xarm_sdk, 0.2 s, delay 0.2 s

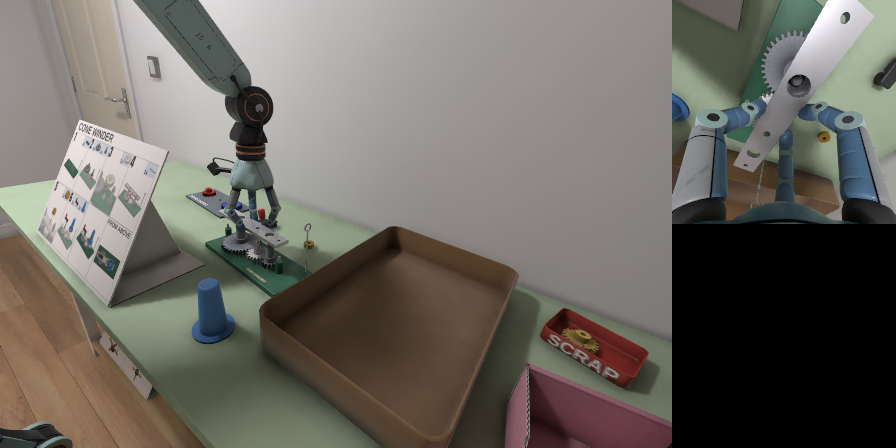R 479 -204 95, -1 0 -100, 97 -25 -1, 37, tips 0 -31 147, 20 14 145, -20 14 145. Base. Camera 3 -645 403, 81 40 -43, 47 -88 8
arm.set_servo_cartesian([479.3, -204.1, 94.7, -179.7, 0.2, 75.8])
arm.set_gripper_position(223)
arm.move_thumb(0.0, -30.8, 146.9)
arm.move_index(20.0, 14.5, 145.0)
arm.move_middle(-19.7, 14.2, 145.0)
base.move(0.0, 0.0, 0.0)

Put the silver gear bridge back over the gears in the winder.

arm.set_servo_cartesian([479.0, -203.3, 88.6, -178.0, 0.2, 76.3])
arm.set_gripper_position(132)
arm.move_thumb(0.0, -19.7, 143.4)
arm.move_index(15.4, 8.4, 142.4)
arm.move_middle(-13.6, 8.3, 142.0)
base.move(0.0, -0.2, 0.0)
